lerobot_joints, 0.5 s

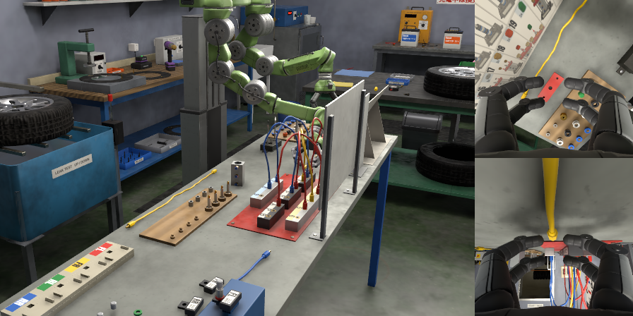R joints -17 2 46 31 -10 -117 57, 514 -268 21, 1 -79 -61, 100 2 -1, 27, tips 18 -21 130, 18 21 131, -18 22 131, -18 -22 131. L joints -4 -39 95 53 54 -128 85, 460 138 144, 10 -14 -98, -83 -55 0, 27, tips 18 22 130, 18 -22 130, -18 -22 130, -18 22 130. Torso joints 802. Base. Camera 1141 -2070 720, -43 84 -34, 89 46 1
{"right_j1.pos": -16.6, "right_j2.pos": 2.2, "right_j3.pos": 45.8, "right_j4.pos": 30.8, "right_j5.pos": -10.5, "right_j6.pos": -117.5, "right_j7.pos": 57.3, "right_grip.pos": 21, "right_thumb_x.pos": 18.1, "right_thumb_y.pos": -21.4, "right_thumb_z.pos": 130.4, "right_index_x.pos": 18.4, "right_index_y.pos": 21.1, "right_index_z.pos": 130.7, "right_middle_x.pos": -18.4, "right_middle_y.pos": 22.0, "right_middle_z.pos": 130.8, "right_ring_x.pos": -18.4, "right_ring_y.pos": -21.6, "right_ring_z.pos": 130.9, "left_j1.pos": -3.9, "left_j2.pos": -39.4, "left_j3.pos": 94.9, "left_j4.pos": 53.3, "left_j5.pos": 53.8, "left_j6.pos": -128.2, "left_j7.pos": 85.5, "left_grip.pos": 22, "left_thumb_x.pos": 17.9, "left_thumb_y.pos": 21.5, "left_thumb_z.pos": 130.2, "left_index_x.pos": 18.4, "left_index_y.pos": -21.8, "left_index_z.pos": 130.2, "left_middle_x.pos": -18.4, "left_middle_y.pos": -21.6, "left_middle_z.pos": 130.4, "left_ring_x.pos": -18.4, "left_ring_y.pos": 21.8, "left_ring_z.pos": 130.2, "t1.pos": 801.9, "forward.pos": 0.0, "left.pos": 0.0, "turn_left.pos": 0.0}

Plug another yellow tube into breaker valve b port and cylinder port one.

{"right_j1.pos": -16.7, "right_j2.pos": 2.9, "right_j3.pos": 44.3, "right_j4.pos": 30.3, "right_j5.pos": -11.5, "right_j6.pos": -115.6, "right_j7.pos": 57.1, "right_grip.pos": 22, "right_thumb_x.pos": 18.1, "right_thumb_y.pos": -21.8, "right_thumb_z.pos": 130.7, "right_index_x.pos": 18.4, "right_index_y.pos": 22.0, "right_index_z.pos": 130.6, "right_middle_x.pos": -18.4, "right_middle_y.pos": 22.0, "right_middle_z.pos": 130.7, "right_ring_x.pos": -18.4, "right_ring_y.pos": -21.4, "right_ring_z.pos": 131.1, "left_j1.pos": -3.9, "left_j2.pos": -39.4, "left_j3.pos": 94.9, "left_j4.pos": 53.3, "left_j5.pos": 53.9, "left_j6.pos": -128.2, "left_j7.pos": 85.5, "left_grip.pos": 22, "left_thumb_x.pos": 18.0, "left_thumb_y.pos": 22.3, "left_thumb_z.pos": 130.7, "left_index_x.pos": 18.4, "left_index_y.pos": -21.7, "left_index_z.pos": 130.3, "left_middle_x.pos": -18.4, "left_middle_y.pos": -21.5, "left_middle_z.pos": 130.8, "left_ring_x.pos": -18.4, "left_ring_y.pos": 22.1, "left_ring_z.pos": 130.1, "t1.pos": 801.9, "forward.pos": 0.0, "left.pos": 0.1, "turn_left.pos": 0.0}
